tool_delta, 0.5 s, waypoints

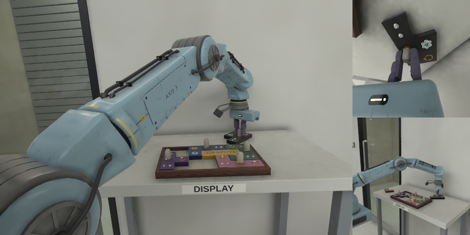R 222 249 767, 0 100 0, -60 0 80, 16. Camera 284, -1 23 97, 100 6 0

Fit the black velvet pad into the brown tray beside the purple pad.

R503499476500500502490
